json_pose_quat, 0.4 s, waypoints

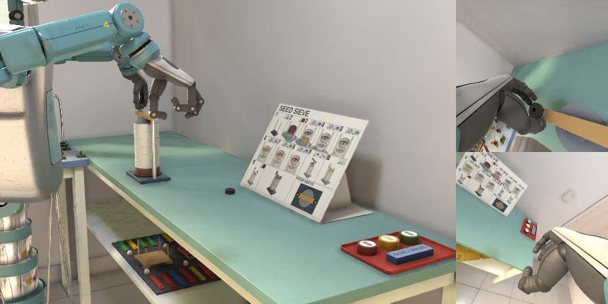R 410 -400 1099, 0 0 -100, 100 1 0, 21, tips 16 21 106, 17 72 107, 6 44 74. L 409 492 1025, 0 0 -100, -42 -91 0, 43, tips 16 -18 124, 23 -76 125, 7 -76 125. Base. Camera 251 -1492 1273, 24 95 -21, 97 -24 0
{"right": {"position": [0.410, -0.400, 1.099], "rotation": [0.001, -0.705, -0.709, -0.002], "gripper": 0.021, "thumb": [0.016, 0.021, 0.106], "index": [0.017, 0.072, 0.107], "middle": [0.006, 0.044, 0.074]}, "left": {"position": [0.409, 0.492, 1.025], "rotation": [0.000, 0.977, -0.215, -0.002], "gripper": 0.043, "thumb": [0.016, -0.018, 0.124], "index": [0.023, -0.076, 0.125], "middle": [0.007, -0.076, 0.125]}, "base": [0.000, 0.000, 0.000]}

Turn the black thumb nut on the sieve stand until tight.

{"right": {"gripper": 0.022, "thumb": [0.016, 0.021, 0.107], "index": [0.016, 0.072, 0.107]}, "left": {"position": [0.407, 0.494, 1.026], "rotation": [0.005, 0.977, -0.215, -0.002], "gripper": 0.028, "thumb": [0.015, -0.025, 0.124], "index": [0.023, -0.067, 0.125], "middle": [0.007, -0.067, 0.125]}}
